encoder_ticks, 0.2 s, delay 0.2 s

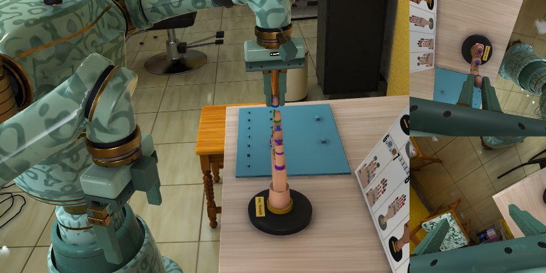R joints 93 69 -64 111 149 -141 97, 440 -363 1044, 0 0 -100, 0 100 0, 110. L joints 110 10 -87 70 -123 121 -53, 551 29 1051, 0 0 -100, -96 -29 0, 15. Torso joints 280. Base. Camera 741 -744 1463, -36 77 -52, 93 36 -11
3107,2830,1319,3308,3747,446,3149,110,3303,2160,1055,2847,651,3420,1446,15,280,0,0,2048

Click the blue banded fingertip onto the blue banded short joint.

3106,2831,1320,3307,3746,447,3147,110,3294,2140,1054,2823,647,3405,1448,0,281,0,0,2048
